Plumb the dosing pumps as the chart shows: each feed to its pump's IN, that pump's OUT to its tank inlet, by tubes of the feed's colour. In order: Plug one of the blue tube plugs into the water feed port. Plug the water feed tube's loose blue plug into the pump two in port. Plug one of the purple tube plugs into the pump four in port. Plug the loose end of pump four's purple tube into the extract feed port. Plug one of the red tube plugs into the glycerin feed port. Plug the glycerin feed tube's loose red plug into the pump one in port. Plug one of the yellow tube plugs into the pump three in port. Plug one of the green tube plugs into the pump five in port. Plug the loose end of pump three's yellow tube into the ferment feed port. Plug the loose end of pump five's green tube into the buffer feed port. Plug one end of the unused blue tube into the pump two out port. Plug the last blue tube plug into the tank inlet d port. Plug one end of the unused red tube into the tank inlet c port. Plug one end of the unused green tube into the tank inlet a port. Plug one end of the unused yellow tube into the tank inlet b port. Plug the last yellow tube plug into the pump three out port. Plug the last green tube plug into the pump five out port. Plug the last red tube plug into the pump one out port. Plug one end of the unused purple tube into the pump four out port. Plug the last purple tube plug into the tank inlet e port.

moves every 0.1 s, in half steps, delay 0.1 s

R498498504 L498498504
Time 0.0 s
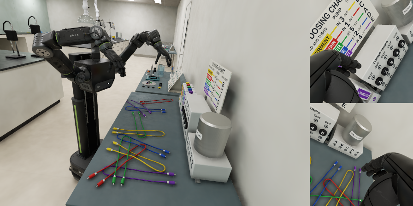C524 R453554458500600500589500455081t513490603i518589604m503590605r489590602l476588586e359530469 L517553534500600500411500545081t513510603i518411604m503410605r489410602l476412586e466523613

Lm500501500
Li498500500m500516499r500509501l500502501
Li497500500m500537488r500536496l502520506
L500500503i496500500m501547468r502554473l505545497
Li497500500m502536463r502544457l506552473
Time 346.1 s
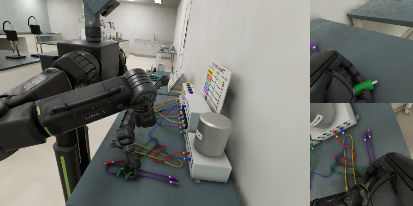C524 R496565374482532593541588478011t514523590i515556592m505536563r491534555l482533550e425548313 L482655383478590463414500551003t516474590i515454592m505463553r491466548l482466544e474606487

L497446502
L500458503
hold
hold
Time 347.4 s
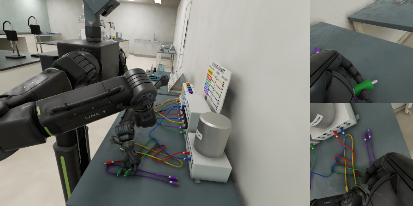C524 R496565374482532593541588478011t514523590i515556592m505536563r491534555l482533550e425548313 L481651384478590463414500551004t516474590i515454592m505462553r492464547l482465543e475605488

L497524502
L498518504t500491496i502511494
Lt500497499i501504498
Lt500501500i500499500
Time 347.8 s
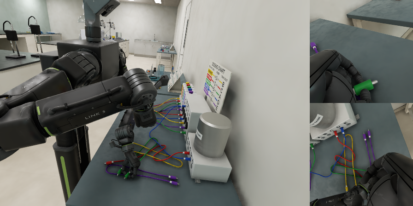C524 R496565374482532593541588478011t514523590i515556592m505536563r491534555l482533550e425548313 L481656384478590463414500551004t515474590i516454593m505462553r492464547l482465543e473606488

Lt500502500
Lt500502500i499499499
L498498501t500503500i500499499
Lt499506501i499493499m500500501r500501501l500501501
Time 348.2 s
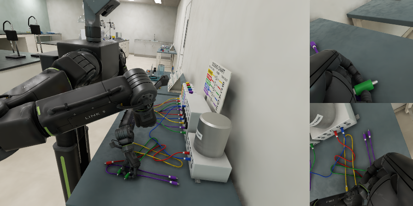C524 R496565374482532593541588478011t514523590i515556592m505536563r491534555l482533550e425548313 L481656384478590463414500551007t515477590i515452593m505462553r492464547l482465543e473606488

Lt499507500i499490499m500501505r500502503
Lt499504500i499492499r500501505l500502504
Lm500500505r500501504
Lt499500500m500500505
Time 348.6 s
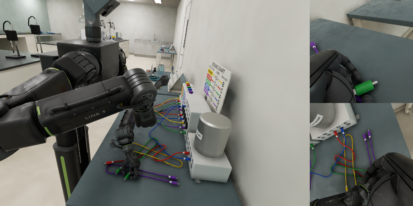C524 R496565374482532593541588478011t514523590i515556592m505536563r491534555l482533550e425548313 L481656384478590463414500551017t515483591i514443592m505463557r492466550l482467545e473606488

Lr500499503l501501502
L500496503i500501500m500501503r500499503l501501502
L502486506
L505472514l500500501
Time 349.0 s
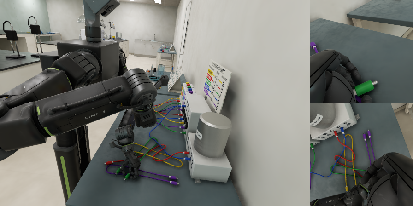C524 R496565374482532593541588478011t514523590i515556592m505536563r491534555l482533550e425548313 L481656384478590463414500551017t514483591i514442591m505463562r492465554l482468548e473606488

L513462528497500500500t500498500r500501501l500500501
L520458542t500497500
L526466547496500501500t500496500e528486549
L525476546l500499501
